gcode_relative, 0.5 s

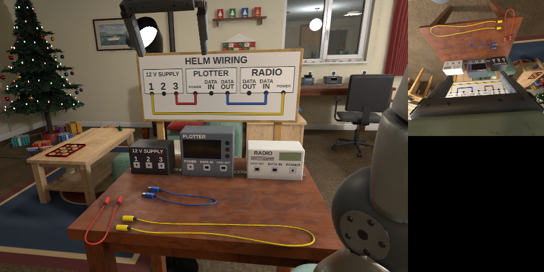R 335 -214 441, 0 -52 -86, 100 0 0, 110. Base. Camera 202 273 425, 15 -94 -30, -99 -15 -3

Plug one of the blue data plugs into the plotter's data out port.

G91 G1 X0.3 Y0.6 Z-27.5
